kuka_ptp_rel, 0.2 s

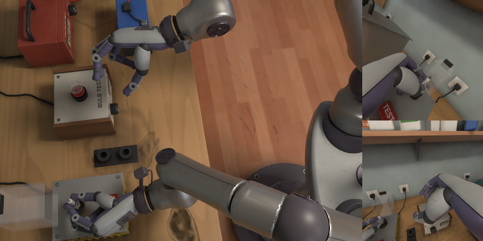R joints -13 25 77 156 -19 -128, 660 -66 294, 41 56 -72, 90 -37 22, 52, tips 16 17 137, 26 86 138, 6 85 138, -11 31 88. L joints -17 47 85 53 -51 23, 749 165 125, 91 -30 -27, -32 -95 -4, 8, tips 17 -38 138, 23 -62 139, 6 -62 137, -11 -28 71. Camera 488 310 988, 3 -39 -92, -100 -7 -1

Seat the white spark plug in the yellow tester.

R: GRIP(51.5)
L: GRIP(11.0)
L: SET_thumb({thumb_x 0.1, thumb_y 4.0, thumb_z 0.6})
L: SET_index({index_x 0.1, index_y -3.4, index_z 0.5})
L: SET_middle({middle_x 0.0, middle_y -2.5, middle_z 0.3})
